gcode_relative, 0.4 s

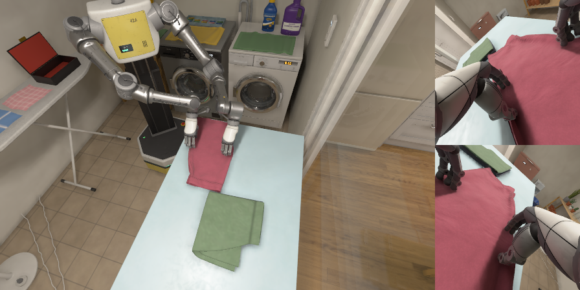R 606 136 21, 2 -1 -100, 81 -59 2, 59, tips 13 14 134, 24 89 136, 6 89 136, -12 86 131. L 733 286 22, 1 -1 -100, -74 67 -2, 61, tips 12 -12 134, 24 -90 136, 6 -89 135, -11 -86 132. Base. Camera 1377 -20 986, -57 22 -80, 41 91 -4

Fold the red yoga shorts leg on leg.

T1 G91 G1 X0.1 Y0.4 Z-0.7 A0.0 B0.0 C0.0 S56.6
T1 M100 (middle) 0.0 -1.1 0.1
T1 M100 (ring) 0.0 -2.3 0.0
T2 G91 G1 X-0.7 Y0.7 Z-1.5 A0.0 B0.0 C0.0 S59.4
T2 M100 (index) 1.0 1.2 0.0
T2 M100 (ring) 0.1 2.1 0.1
